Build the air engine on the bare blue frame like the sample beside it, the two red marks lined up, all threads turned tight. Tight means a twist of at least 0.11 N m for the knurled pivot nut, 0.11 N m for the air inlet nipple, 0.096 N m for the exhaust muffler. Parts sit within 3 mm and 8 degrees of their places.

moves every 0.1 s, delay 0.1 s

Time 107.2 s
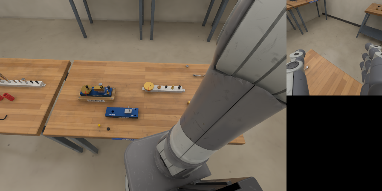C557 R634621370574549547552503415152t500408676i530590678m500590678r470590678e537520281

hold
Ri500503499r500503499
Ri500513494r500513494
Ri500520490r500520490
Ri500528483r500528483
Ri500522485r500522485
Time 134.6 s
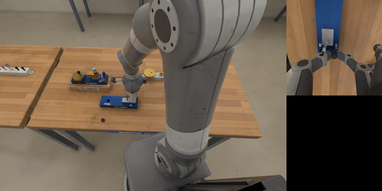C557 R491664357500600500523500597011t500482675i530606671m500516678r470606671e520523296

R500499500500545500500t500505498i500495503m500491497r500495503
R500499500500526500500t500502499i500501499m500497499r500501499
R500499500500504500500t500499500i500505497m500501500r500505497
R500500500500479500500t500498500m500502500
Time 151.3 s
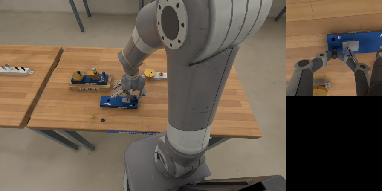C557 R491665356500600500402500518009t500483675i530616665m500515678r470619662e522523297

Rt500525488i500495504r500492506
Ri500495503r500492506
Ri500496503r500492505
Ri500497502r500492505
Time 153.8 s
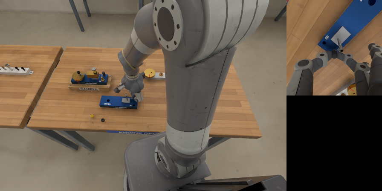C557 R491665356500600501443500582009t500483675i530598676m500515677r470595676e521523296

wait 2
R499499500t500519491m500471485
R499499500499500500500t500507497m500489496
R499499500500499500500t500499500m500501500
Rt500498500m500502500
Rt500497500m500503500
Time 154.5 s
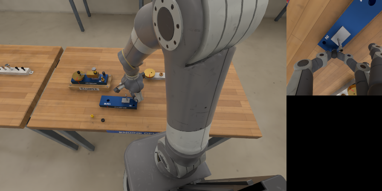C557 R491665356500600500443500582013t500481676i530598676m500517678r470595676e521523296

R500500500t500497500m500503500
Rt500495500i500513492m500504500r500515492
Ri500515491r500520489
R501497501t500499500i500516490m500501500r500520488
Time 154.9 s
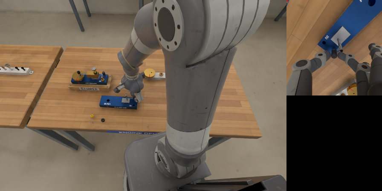C557 R491665356500600500443500582020t500477676i530604672m500520678r470602673e521523296

R503486504500501500500i500514490r500515489
R507477509500503500500i500511491r500511491
R517480520500506500500i500508493
R527488531499509500500i500505495r500505496
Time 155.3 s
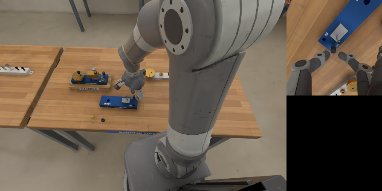C557 R494658359500600501446499584021t500477676i530620661m500521678r470621660e524522293

R533492537499511500500
R537494537500512500500
R539495534500511499500i500501499
R540496533500511499500e499505518
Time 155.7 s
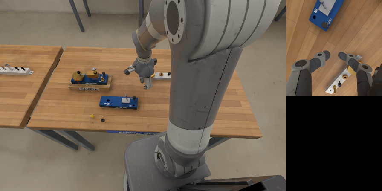C557 R511654377500600500462500593021t500477676i530624657m500521678r470625657e525524301

R542497531501511500500
R543497528501510500500
R545497526500510499500
R545499525500510499500
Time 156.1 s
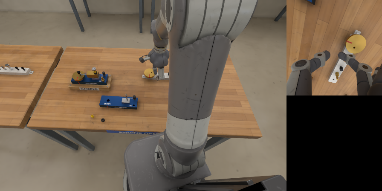C557 R528653388500600500476500597021t500477676i530624657m500521678r470625657e526526310

R543500521501509500500
R541500517501508500500
R536501514501507499500
R530503512500506499500
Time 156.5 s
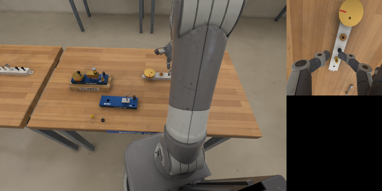C557 R547653397500600500490500599021t500477676i530624657m500521678r470625657e529530318

R524504509500504500500
R519505506501503500500
R510503502
hold
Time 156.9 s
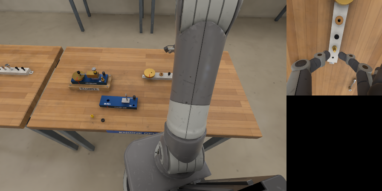C557 R557655401500600500496500600021t500477676i530624657m500521678r470625657e532532322

hold
R500500500
R500502500
R500510500
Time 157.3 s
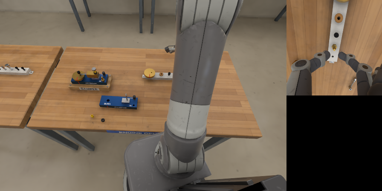C557 R557655401500600500496500600021t500477676i530624657m500521678r470625657e532532322

R500517500
R500518501
R500516500t500505500m500496500
R501512499500499500500
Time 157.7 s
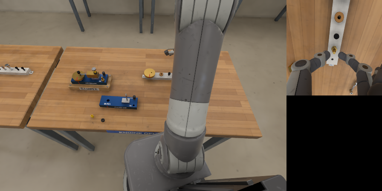C557 R557662401500600500496500600021t500477676i530624657m500521678r470625657e532534325

R500509499m500496500
Rt500505500m500496500
R500501500500501500500t500505500m500496500
Rm500496500
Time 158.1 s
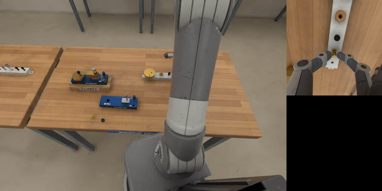C557 R557665401500600500495500600010t500483676i530624657m500516678r470625657e532535327

Rt500501500m500499500
Rt500503498i500498502m500493497r500498501
Rt500507497i500495504m500487495r500495505
R500499500t500510496i500493506m500484493r500493506
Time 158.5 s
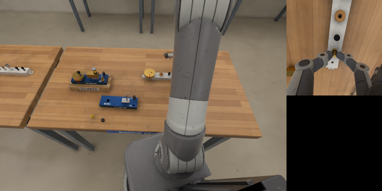C557 R557665401500600500496500600007t500484676i530623658m500514678r470623658e532535327

R500496500i500492506r500492506
R500491500t500511496i500492506r500492506
R500488500i500492506r500492506
R499486500t500510496i500492505r500492505
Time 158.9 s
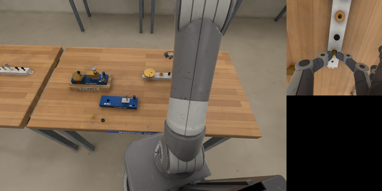C557 R557662401500600500496500600005t500485676i530614665m500513677r470614665e532534325

R494483498500501500500i500492505m500485494r500492505
R488480495500502500500i500492505r500492505
R479480490500503500500i500492505r500492505
R472481487500504500500i500492504r500492504
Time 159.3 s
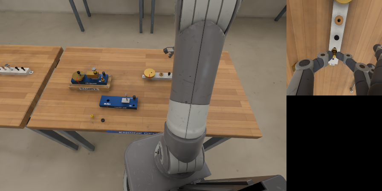C557 R551654398500600501498499600005t500485675i530604672m500514678r470604672e530530318

R464482483499506500500i500491504r500495502
R460483480499507500500r500497501
R458485477500507500500i500496502r500496502
R458487474500507500500
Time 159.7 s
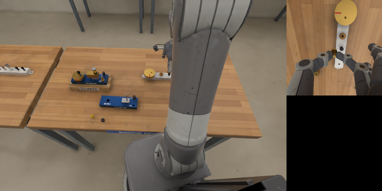C557 R537647391500600501507499600005t500485675i530596675m500514678r470598675e527525305

R459489472499508500500
R460490471499508500500
R462491469499508500500
R463492467499508501500
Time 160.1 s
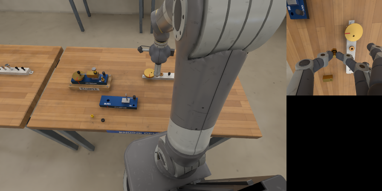C557 R516641376501600500521499598005t500485675i530594676m500514678r470595677e527521292

R465493465500509501500
R466494464500509500500
R470495465499508500500
R474496468499508501500
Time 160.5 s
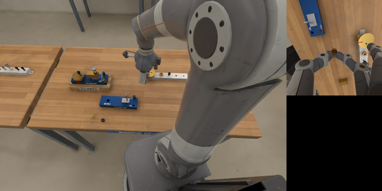C557 R503639363501600501532499595005t500485675i530594676m500514678r470595677e531520281

R479498471499508501500
R483500474499506501500
R487503479499505500500
R491505485499504500500
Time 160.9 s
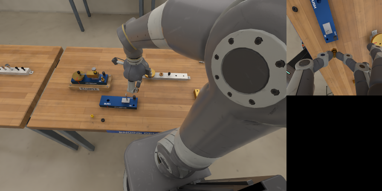C557 R494638350500600500542499591005t500485675i530594676m500514678r470595677e534520274

R495503492
hold
hold
R500502500
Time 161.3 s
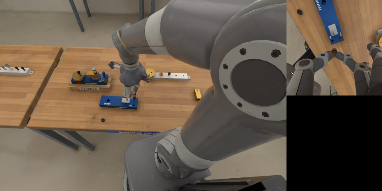C557 R492640347500600500545500589005t500485675i530594676m500514678r470595677e534520274

R498510499500498500500
R497520498500496500500
R497526498500496500500
R497527498501496501500
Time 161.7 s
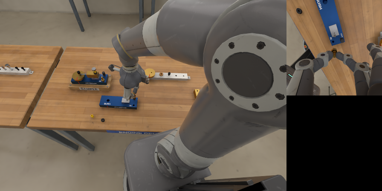C557 R491646347501600499541500591005t500485675i530594676m500514678r470595677e531520278

R498526498
R499523499500499500500
R499519499500499500500
R499515500
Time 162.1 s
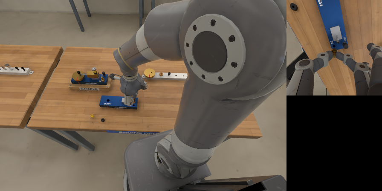C557 R490657346501600499538500592005t500485675i530594676m500514678r470595677e526520285

R500511499
R501508500
R500506500
R500504500
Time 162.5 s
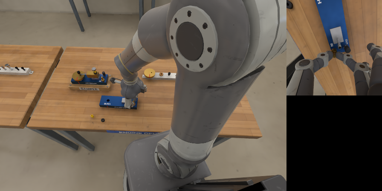C557 R490662346500600500538500593005t500485675i530594676m500514678r470595677e524521288

R500502500
hold
hold
R500500500500520500500
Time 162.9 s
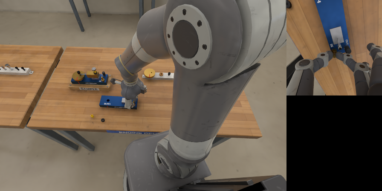C557 R490663346500600500538500593005t500485675i530594676m500514678r470595677e524521288

R500500500500541500500
R500501500500547500500
R500501500500547500500
R500500500500547500500
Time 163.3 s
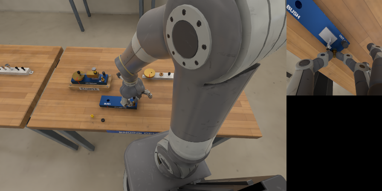C557 R490663346500600500591500540005t500485675i530594676m500514678r470595677e524521288

R500500501500548500500
R500500501500538500500t500505498m500492497
R501500500500517500500t500501500m500499500
R501499500500494500500t500499500m500501500
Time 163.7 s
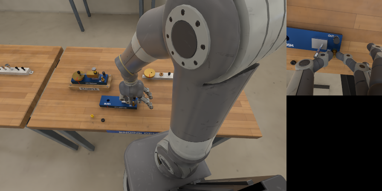C557 R490662346500600500600500498006t500484676i530594676m500514678r470595677e524521288

R501499500500472500500t500498500m500502500
R500500500500458500500
R500500500500453500500
R500500500500453500500m500501500
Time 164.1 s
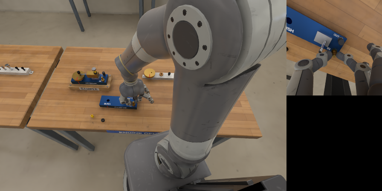C557 R490662346500600500586500552010t500482676i530594676m500516678r470595677e524521288

R500500500500454500500
R500500500500454500500
R500500500500454500500
R500500500500454500500t500504500i500530481m500496500r500530480
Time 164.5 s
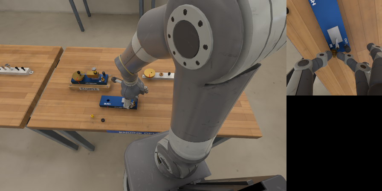C557 R490662346500600500531500595011t500482676i530594676m500516678r470595677e524521288

R500500500500453500500t500505500m500495500
R500500500500455500500t500502500
R501500500500473500500t500502499m500497499r500508493
R501500501500494500500t500506497i500498502m500491496r500498502
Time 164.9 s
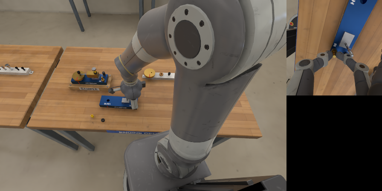C557 R490662346500600500472500596008t500484676i530623658m500515679r470623658e525521288

R500500500500518500500t500510496i500492506m500485493r500494505
R500500500500538500500t500510496m500485493r500492506
R500500500500545500500t500511495i500492506m500484493r500492506
R500500500500546500500i500492505r500492506
